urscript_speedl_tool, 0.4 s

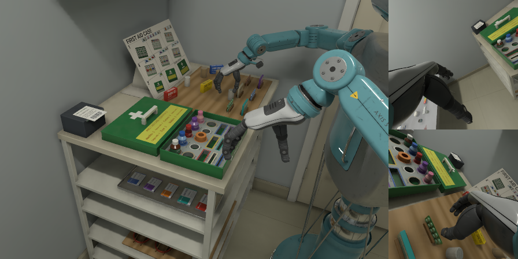R 167 582 1203, 0 100 0, -100 0 -3, 47, tips 15 16 125, 21 78 126, 4 78 125. L 147 387 502, 0 100 0, 99 0 -12, 96, tips 15 12 123, 21 -106 124, 4 -106 125. Base. Camera 680, 2 55 83, 100 -4 0

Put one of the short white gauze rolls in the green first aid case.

speedl(in_tool([-0.160, -0.068, 0.010, -0.01, 0.01, 0.09]), a=5) # right
rq_move(131) # right
set_thumb([0.000, 0.000, 0.000]) # right
set_index([0.000, 0.000, 0.000]) # right
set_middle([0.000, 0.000, 0.000]) # right
speedl(in_tool([0.000, 0.000, 0.000, 0.00, 0.00, 0.00]), a=5) # left
rq_move(0) # left
set_thumb([0.000, 0.000, 0.000]) # left
set_index([0.000, 0.000, 0.000]) # left
set_middle([0.000, 0.000, 0.000]) # left
set_base([0.000, 0.000, 0.000])
